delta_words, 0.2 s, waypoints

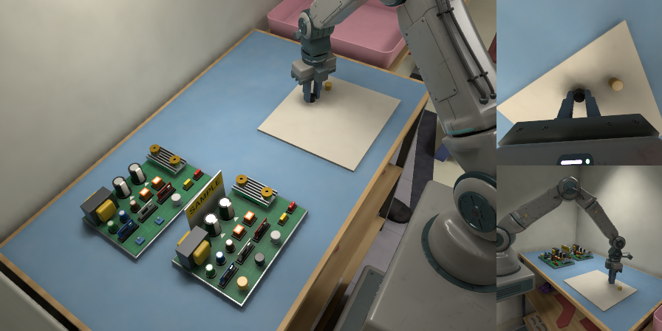R 129 749 889, 0 100 0, 88 0 47, 21. Base. Camera 774, -5 76 65, 100 6 0

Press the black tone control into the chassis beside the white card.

R up 4 close 20 B500500500
